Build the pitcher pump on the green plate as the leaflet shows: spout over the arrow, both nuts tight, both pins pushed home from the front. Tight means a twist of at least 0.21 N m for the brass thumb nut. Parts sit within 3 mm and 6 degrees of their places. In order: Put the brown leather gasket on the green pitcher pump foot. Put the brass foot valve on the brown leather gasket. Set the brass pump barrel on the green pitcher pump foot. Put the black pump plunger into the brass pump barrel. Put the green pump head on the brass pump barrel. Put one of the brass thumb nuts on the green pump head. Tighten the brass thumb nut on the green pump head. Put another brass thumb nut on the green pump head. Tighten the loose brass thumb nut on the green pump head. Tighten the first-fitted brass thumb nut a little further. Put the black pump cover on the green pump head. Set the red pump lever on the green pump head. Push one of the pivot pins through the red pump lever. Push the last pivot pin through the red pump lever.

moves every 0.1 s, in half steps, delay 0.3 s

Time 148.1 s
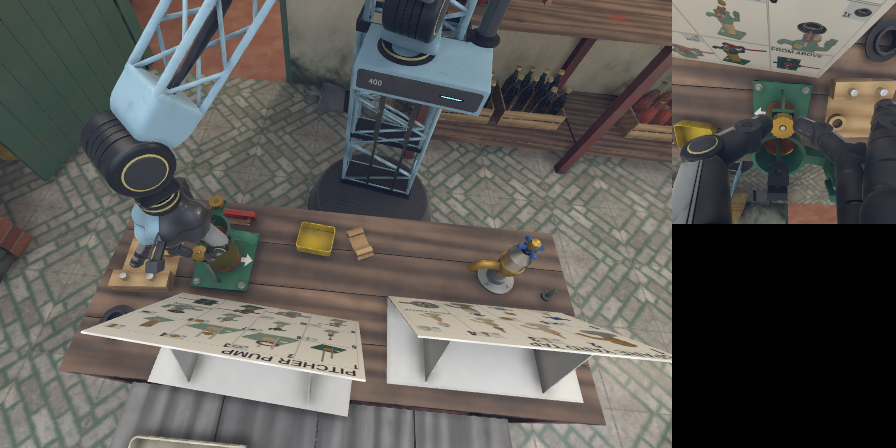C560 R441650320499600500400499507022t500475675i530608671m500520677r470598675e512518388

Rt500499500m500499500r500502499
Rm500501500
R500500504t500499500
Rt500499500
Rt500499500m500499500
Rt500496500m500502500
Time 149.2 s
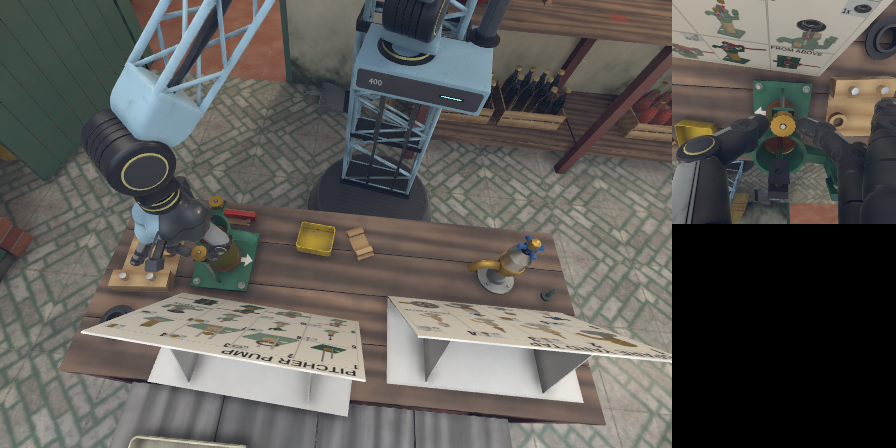C560 R441649321499600500400499508032t500470675i530608671m500525677r470598675e512518388

R500500500500450500500t500500501i500506495r500517488
R500500500500428500500i500505495r500511492
R500500500500422500500t500502500i500508493m500497500r500508494
R500500500500436500500t500505500m500495500
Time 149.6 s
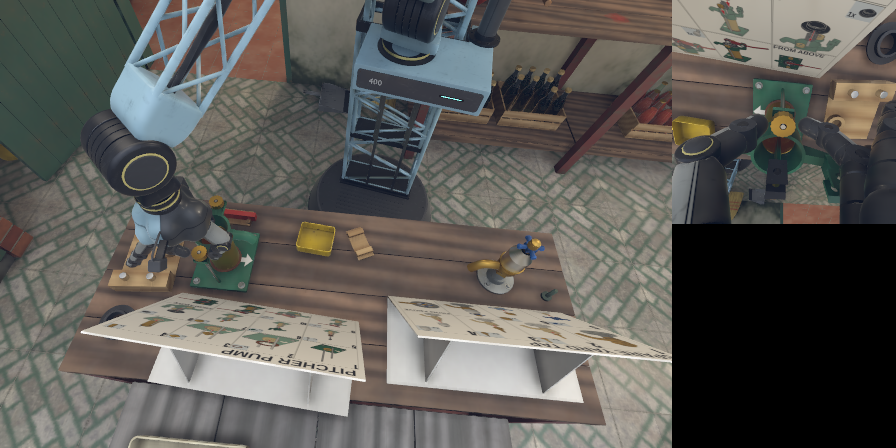C560 R441650320499600500400499496036t500469675i530617664m500528678r470615665e510518390

R500500500500458500500m500495500
Rt500505500m500495500
Rt500499500m500495500
Rt500499500m500495500
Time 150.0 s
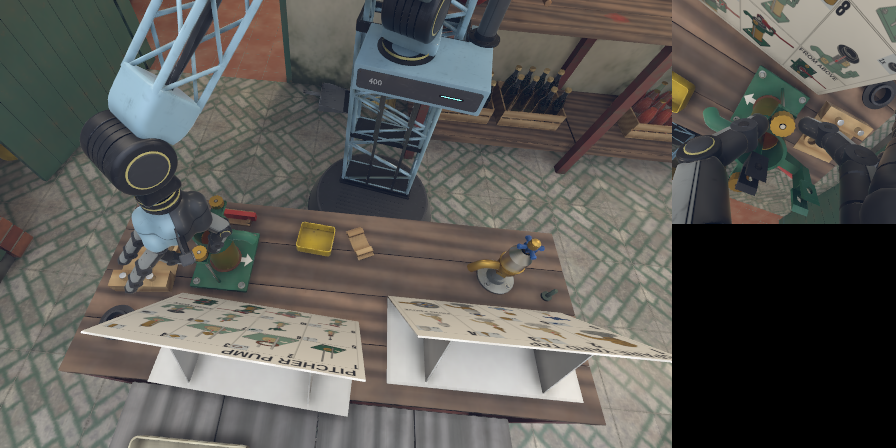C560 R441650320499600500413499450031t500471676i530624658m500526678r470624658e506517393

Rt500506498i500499501m500493497r500501499
Rt500517494i500496504m500478491r500498502
Rt500527489i500493506m500465482r500494505
Rt500528488i500491507m500462480r500491507
R500498500500510500500i500491507m500462480r500491507
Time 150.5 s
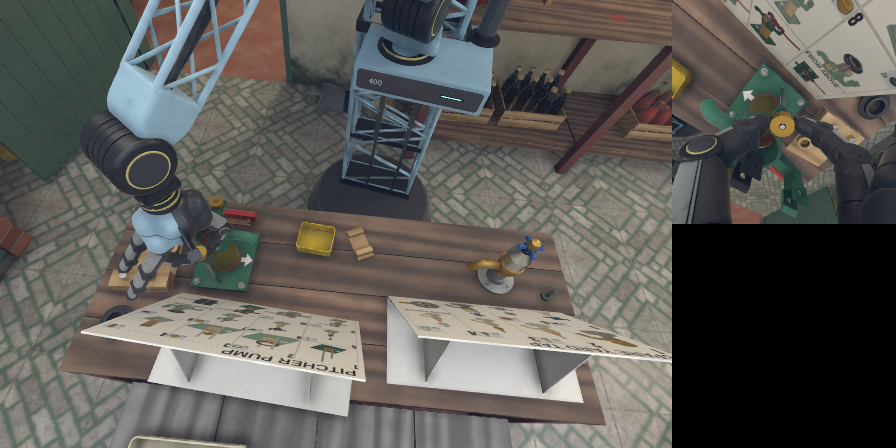C560 R441650320499600500416499446025t500473676i530624657m500521678r470623659e506517393

R500498500500526500500i500494504r500494504
R499498502500540500500i500497502r500497502
R499498502500546500500
R499498502500538500500
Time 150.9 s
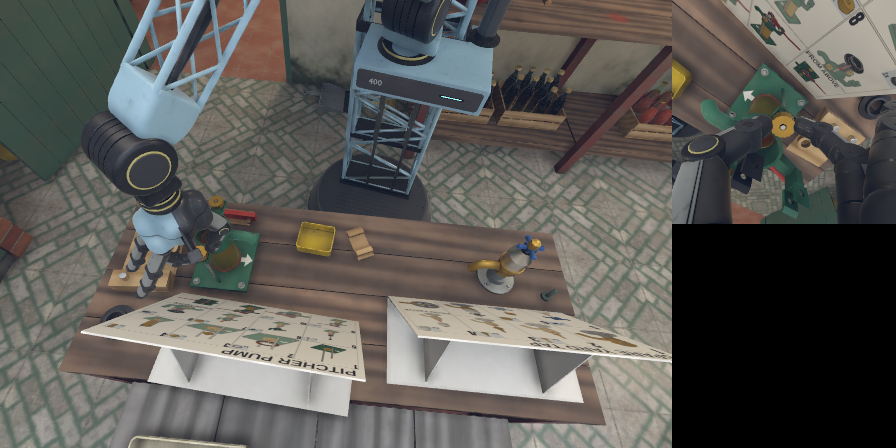C560 R441650320499600500414499450023t500475675i530610669m500521677r470610669e506517393

R497498505500522500500
hold
hold
R497498505501518498500
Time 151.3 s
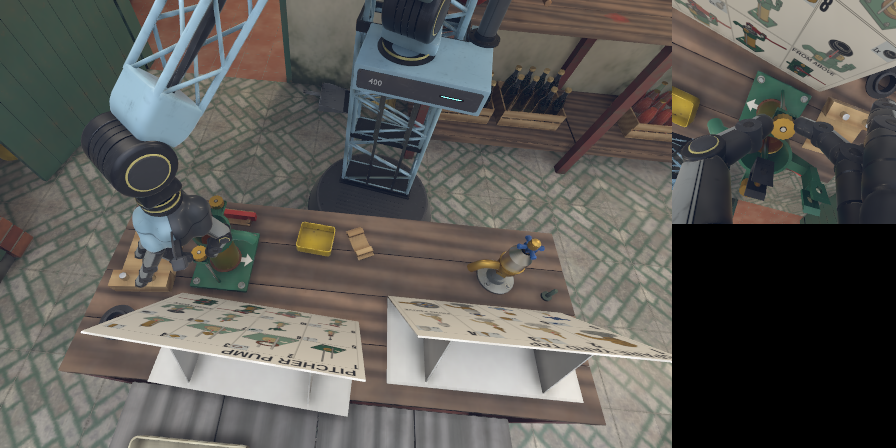C560 R441650320499600500403499474022t500476675i530605672m500521677r470606672e509518391

R497498505501536498500
R499498506500548500500
R500498504500546500500
R499498502500530500500
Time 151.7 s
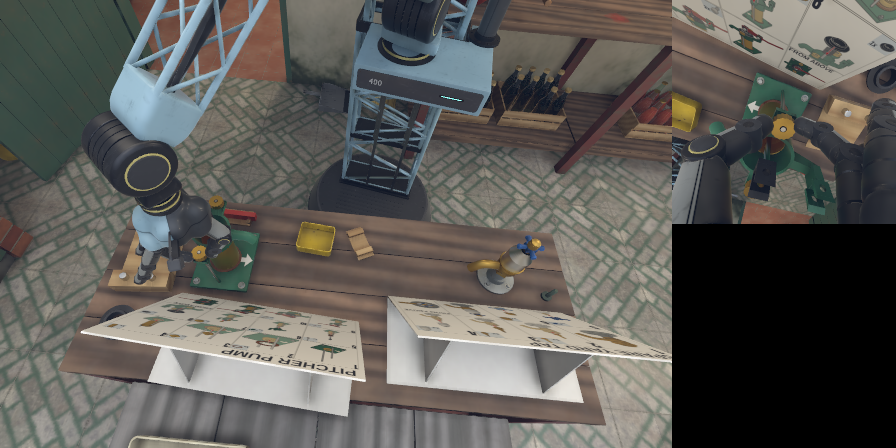C560 R441650320500600500402500482022t500476675i530605672m500521677r470606672e509518390

hold
hold
Rt500520493i500502499m500470486r500502499
Rt500507498i500501500m500489497r500501500
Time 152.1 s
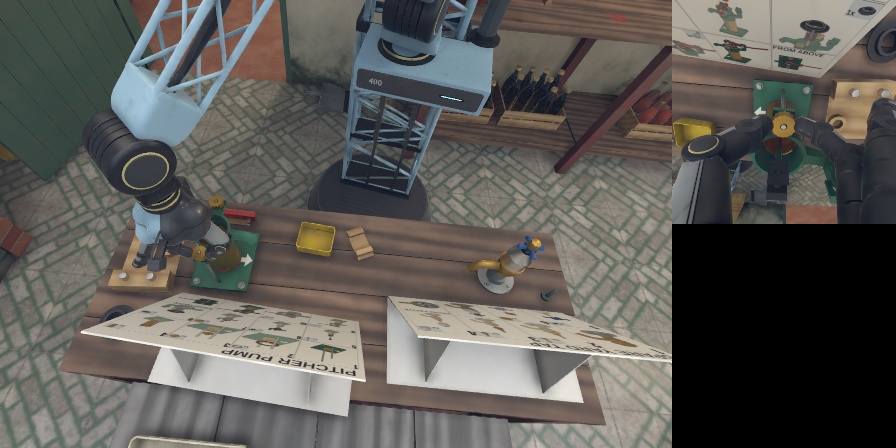C560 R441650321500600500400500507022t500475675i530605672m500521677r470606672e512518389

Rt500499500m500500501
Rm500501500
Rt500500499
Rt500500499m500500499
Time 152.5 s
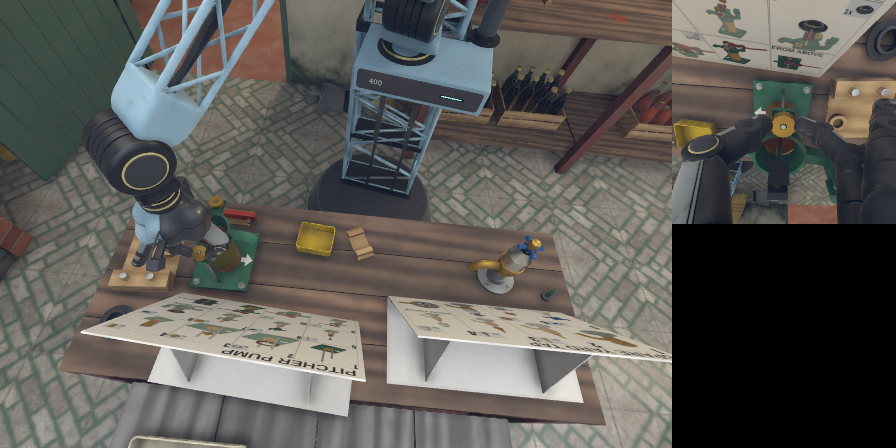C560 R441650321499600500400500507024t500474675i530606672m500522678r470606671e512518389

Rt500498499i500502499m500503499r500502499
R500500500t500497500m500504500
Rt500497500m500504500
Ri500505497m500503500r500505497
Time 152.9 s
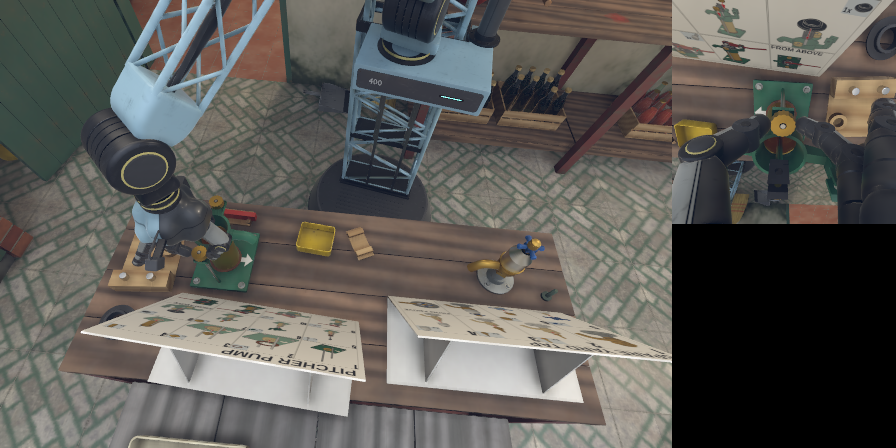C560 R441650321500600500400500507029t500472675i530605672m500524678r470606672e512518389

Ri500510493m500502500r500510493
Rt500500501i500512491r500508494
Rt500500501i500508494
Ri500506495r500505496
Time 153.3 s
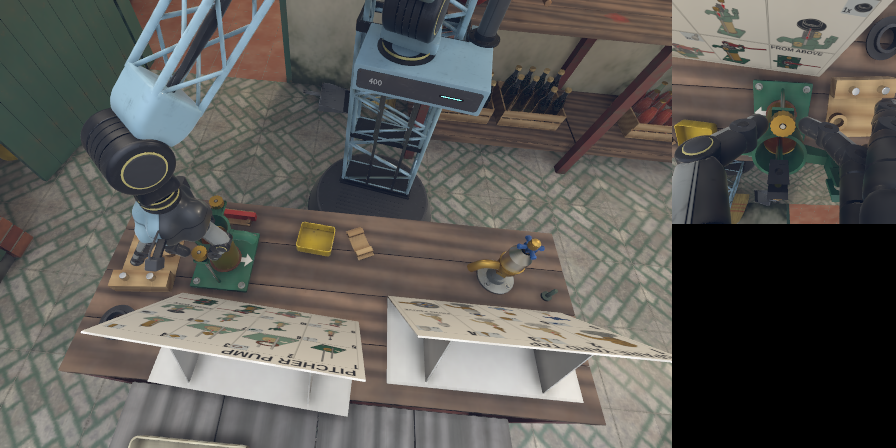C560 R441650321500600500400500507035t500469675i530610669m500528678r470610669e512518389

Ri500505495r500506495
hold
Ri500505496r500505496
Ri500507494r500505496
R500502500r500505496
Rr500505496
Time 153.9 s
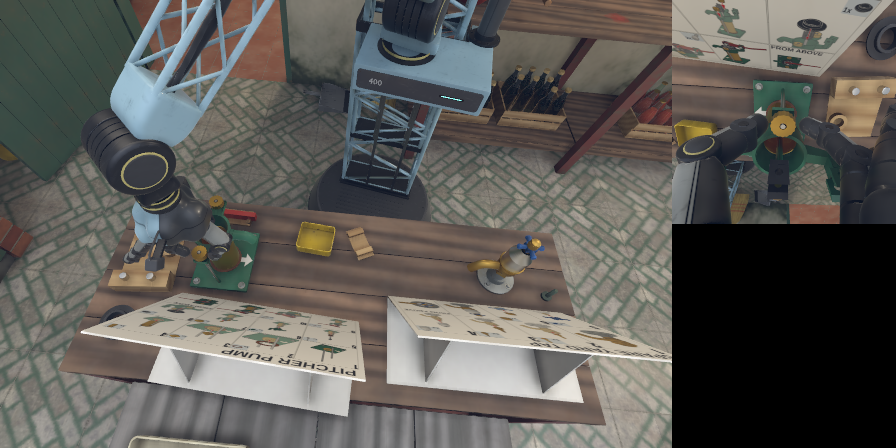C560 R441650321500600500400500507036t500469676i530618663m500528678r470615665e512518389

Rr500505496
Rr500505496
hold
hold
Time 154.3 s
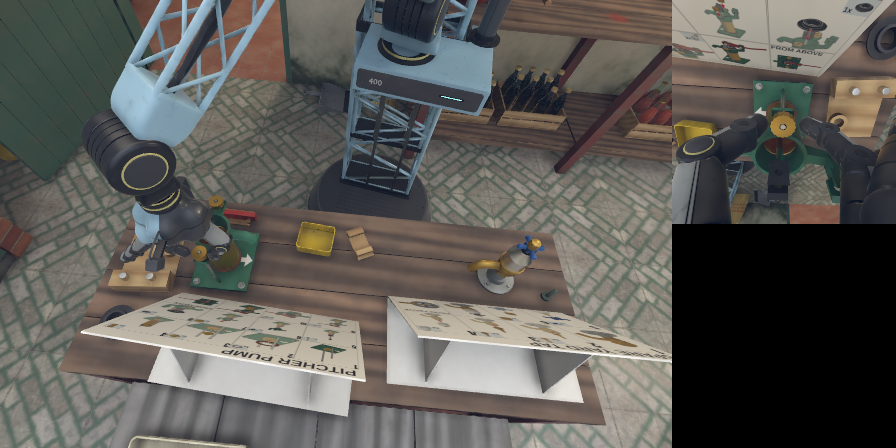C560 R441650321500600500400500507036t500469676i530624658m500528678r470621661e511518389

R500492500r500502498
R500480500
R500458500
R501442503
R503428512
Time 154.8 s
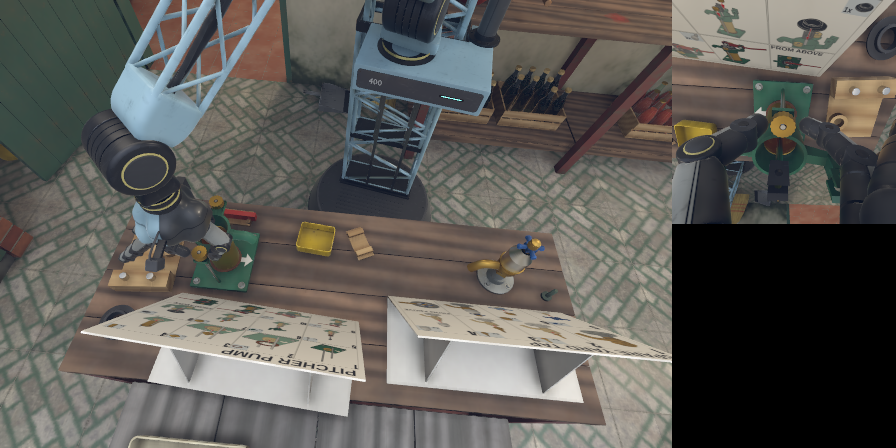C560 R441649321500600500400500507036t500469676i530624657m500528678r470623659e512518389

R505426527502502501500
R505428549
R508438571501502498500
R510454591501502498500
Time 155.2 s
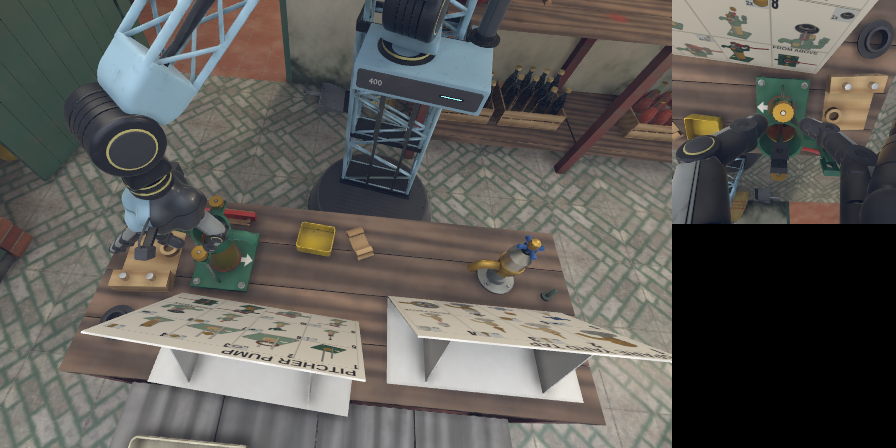C560 R441637322499600499400499508036t500469676i530624657m500528678r470623659e515512394

R510468600
R510492591
R507516574501502498500
R503548548
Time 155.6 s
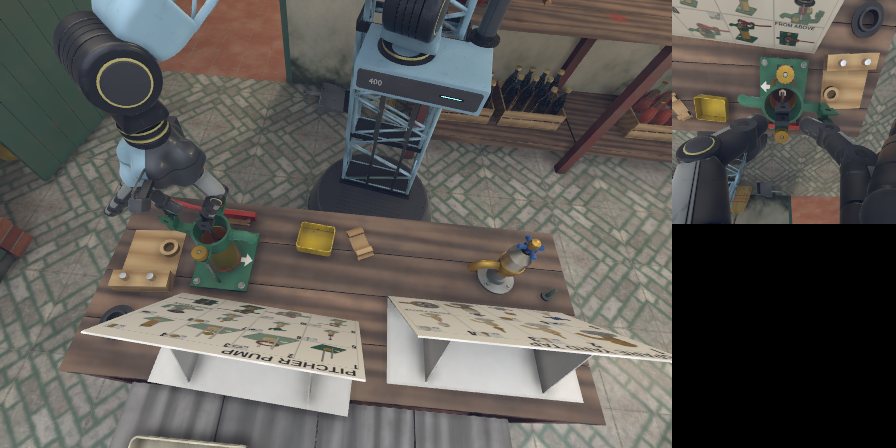C560 R443626337499600500400499509036t500469676i530624657m500528678r470623659e520501407

R502570528503502499500
R501576512502502501500
R500570504
R499550502
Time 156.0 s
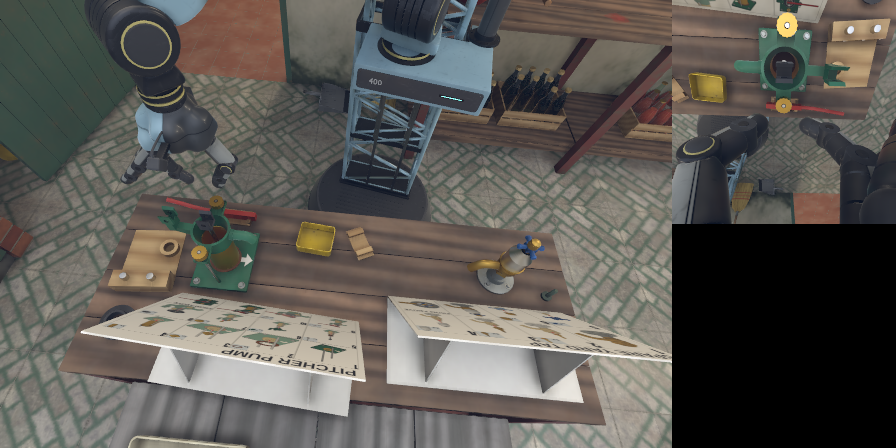C560 R444631350500600499401500510036t500469676i530624657m500528678r470623659e520499410

R500530500
R500512500
hold
hold
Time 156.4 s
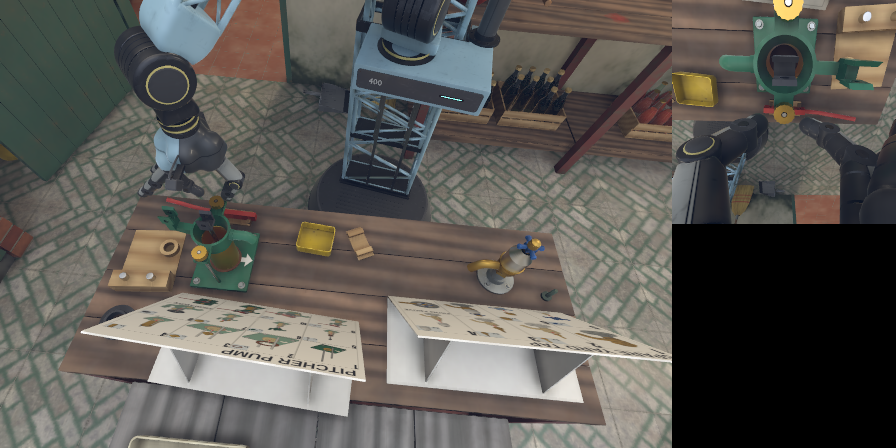C560 R444644351500600500401499511036t500469676i530624657m500528678r470623659e517503406

hold
R500504500
R500510500
R500520500
R498524499500498500500t500502500m500499500r500502498
